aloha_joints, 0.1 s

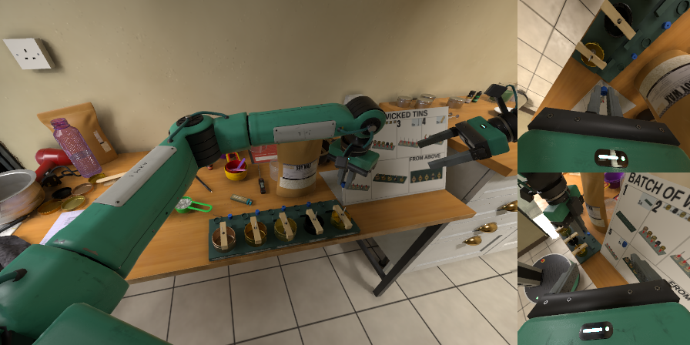R joints -61 135 54 72 164 -69 98, 697 -265 233, 3 77 -64, 100 -4 0, 100. L joints 93 7 -84 79 -94 91 -139, 631 -78 137, 12 -7 -99, 50 86 0, 12. Torso joints 464. Base. Head 18 38. Camera 138 25 517, 75 24 -62, 31 -95 0
[1.626, 0.127, -1.459, 1.378, -1.638, 1.592, -2.421, 0.11, -1.060, 2.349, 0.934, 1.257, 2.859, -1.211, 1.716, 0.91, 0.464, 0.000, 0.000, 0.000, 0.313, 0.662]

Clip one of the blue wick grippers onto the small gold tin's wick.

[1.625, 0.127, -1.458, 1.481, -1.632, 1.600, -2.319, 0.00, -1.060, 2.350, 0.934, 1.256, 2.859, -1.211, 1.716, 0.91, 0.464, 0.000, 0.000, 0.000, 0.311, 0.663]
